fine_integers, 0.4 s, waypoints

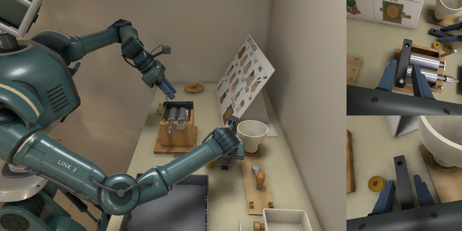R 606 -58 17, 18 63 -76, 96 -28 -1, 36. L 452 123 177, 56 -10 -82, -19 -98 -1, 29. Base. Camera 420 -754 618, 3 85 -52, 99 -8 -8
60634,-5846,1684,-20880,-15602,-7661,3593,45248,12276,17659,29465,-2897,9150,2886,0,0,0

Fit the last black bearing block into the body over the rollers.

60641,-5848,1711,-20961,-15521,-7691,0,45249,12278,17661,29464,-2898,9153,2886,-11,-17,-1
